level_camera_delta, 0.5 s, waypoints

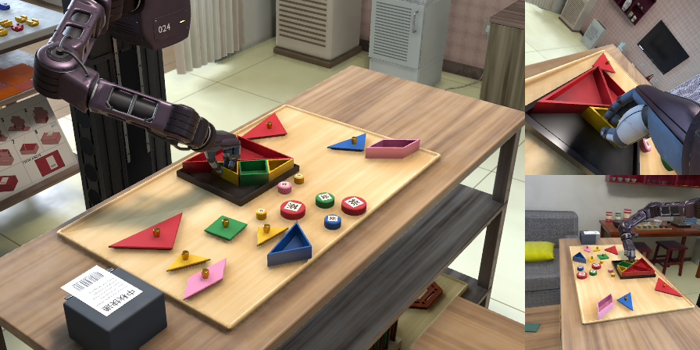R -93 792 1391, 13 98 13, 62 -18 77, 13, tips 12 27 104, 19 52 105, 5 52 105, -9 35 48, -18 34 44. Base. Camera 838, -1 51 86, 100 1 0

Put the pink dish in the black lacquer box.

R539474514501521500505t500497501i501502500m500502500r500499505l500499504 B500500500
